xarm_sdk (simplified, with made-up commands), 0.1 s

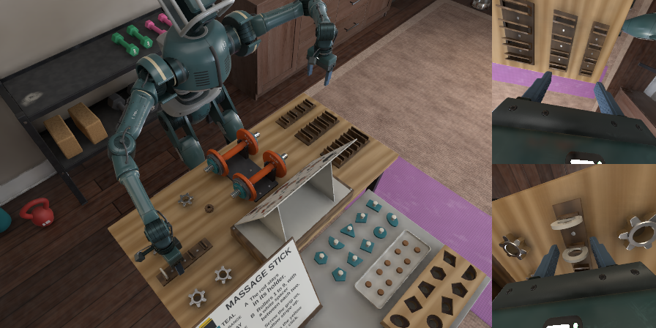R 544 -551 32, 15 -1 -99, -99 1 -15, 58. L 391 328 250, 0 0 -100, -100 0 0, 80. Base. Camera 1083 -670 1216, -46 39 -79, 67 74 -3
right.set_servo_cartesian([544.3, -551.2, 31.5, -171.4, -0.2, -90.5])
right.set_gripper_position(451)
left.set_servo_cartesian([391.2, 328.0, 249.8, 179.8, -0.1, -90.2])
left.set_gripper_position(616)
base.move(0.0, 0.0, 0.0)

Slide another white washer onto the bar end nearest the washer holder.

right.set_servo_cartesian([545.7, -551.1, 27.1, -171.3, -0.3, -90.5])
left.set_servo_cartesian([391.1, 328.1, 249.9, 179.8, -0.1, -90.2])
base.move(0.0, 0.1, 0.0)
